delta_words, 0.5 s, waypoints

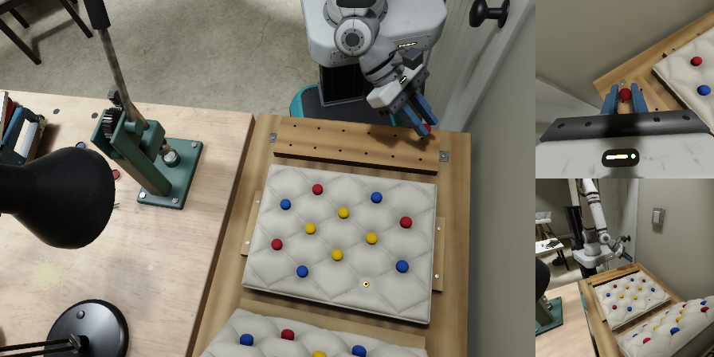R 196 678 420, 56 65 -51, -68 1 -73, 20. Camera 738, -15 89 43, 99 16 0

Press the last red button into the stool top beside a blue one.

R left 98 up 15 near 158 cw 15 close 20
